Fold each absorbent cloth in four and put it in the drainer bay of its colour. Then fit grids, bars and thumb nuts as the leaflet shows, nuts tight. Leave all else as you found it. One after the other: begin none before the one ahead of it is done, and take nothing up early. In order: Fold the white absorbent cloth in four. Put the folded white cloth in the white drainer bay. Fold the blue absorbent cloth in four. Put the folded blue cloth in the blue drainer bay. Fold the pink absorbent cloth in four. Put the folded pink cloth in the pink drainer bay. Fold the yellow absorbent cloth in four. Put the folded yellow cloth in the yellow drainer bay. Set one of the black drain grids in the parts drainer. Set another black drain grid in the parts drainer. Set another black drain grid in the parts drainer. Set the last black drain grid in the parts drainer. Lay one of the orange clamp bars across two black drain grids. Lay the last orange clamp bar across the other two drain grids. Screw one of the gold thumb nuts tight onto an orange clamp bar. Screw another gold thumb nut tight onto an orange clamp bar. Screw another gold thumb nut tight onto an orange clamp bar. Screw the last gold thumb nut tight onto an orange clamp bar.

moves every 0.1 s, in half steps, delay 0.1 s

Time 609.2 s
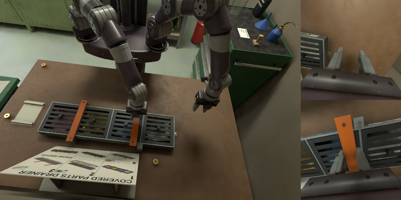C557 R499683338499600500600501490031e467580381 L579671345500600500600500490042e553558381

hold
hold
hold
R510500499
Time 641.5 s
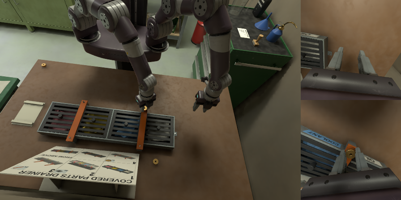C557 R508688354500600499594500535026e475578387 L579671345500600500600500490042e553558381

R496502504502606500500
R496502504502606500500
R496502504500608500500
R496502504500608498500
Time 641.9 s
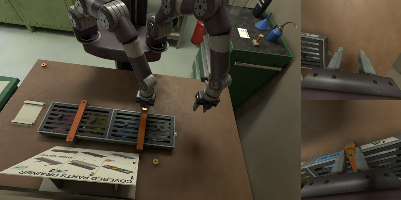C557 R508688354500600500591500459026e475578387 L579671345500600500600500490042e553558381

R496502504500608498500
R496502502500608498500
R498502502500608500500
R498502502500608500500
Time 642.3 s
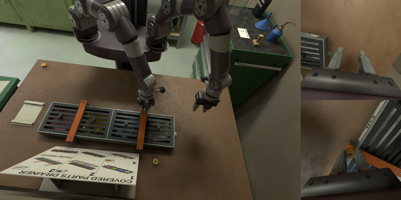C557 R508688354500600500536500407026e475578387 L579671345500600500600500490042e553558381

R498502502500610498500
R498502502500608498500
R498502502500600498500
R498502502500564500500
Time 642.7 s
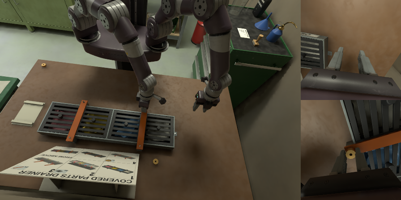C557 R508688354500600500460500408026e475578387 L579671345500600500600500490042e553558381

R498502502500524500500
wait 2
R498500502
R498498502
hold
R498496502
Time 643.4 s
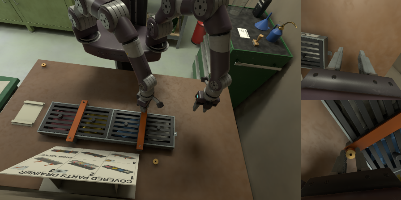C557 R508688354500600500451500413026e475578387 L579671345500600500600500490042e553558381

R498494502
R498492502
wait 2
R498496502
R498498502
hold
R498498502500500500515
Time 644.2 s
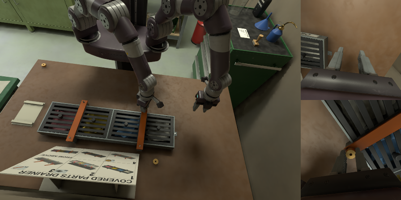C557 R508688354500600500451500413026e475578387 L579671345500600500600500490042e553558381

R498498502500500500511
hold
hold
R496498502500492500500
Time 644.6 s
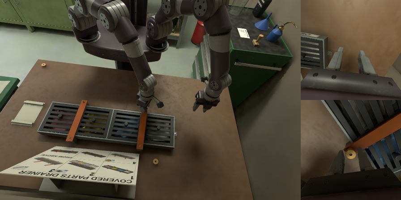C557 R508688354500600500451500413037e475578387 L579671345500600500600500490042e553558381

R496498502500454500500
R498498502500414500500
R498500502500392500500
R498500502500388500500
